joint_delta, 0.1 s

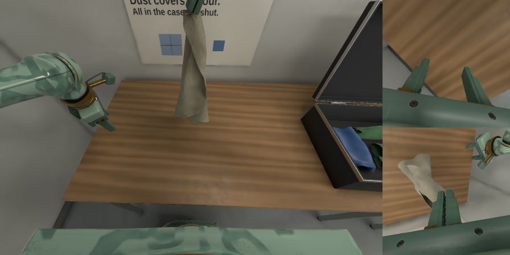R joints 121 19 -77 76 155 -110 90, 485 -5 463, 0 44 -90, -21 88 43, 2. L joints 87 64 -83 122 106 -102 34, 447 282 164, 19 1 -98, -81 -56 -16, 55. Torso joints 321. Base. Head 0 54. Camera 146 0 547, 58 0 -81, 0 -100 0

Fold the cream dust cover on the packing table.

R500500500500500501500498 B500500500
